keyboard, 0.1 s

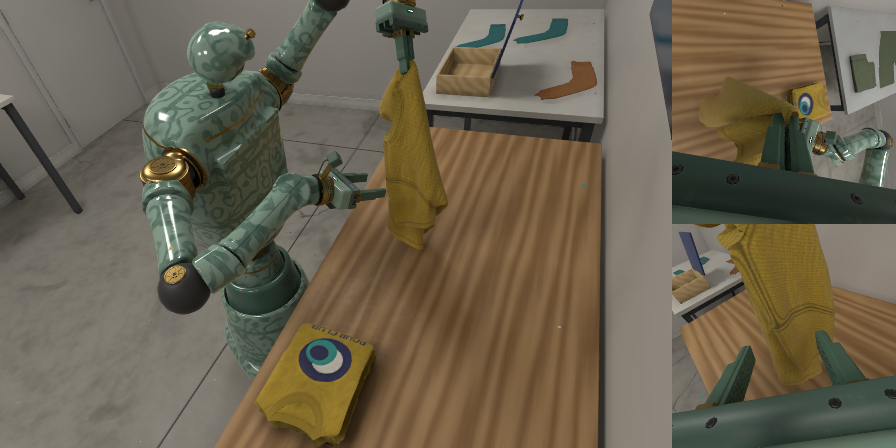R 1 643 843, 80 37 47, 50 0 -86, 66. L 97 399 908, 2 79 -61, -71 -42 -56, 2. Base. Camera 947, -9 66 74, 99 13 0

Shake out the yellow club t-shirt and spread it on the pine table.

R> d1 L> s1 j1 x2
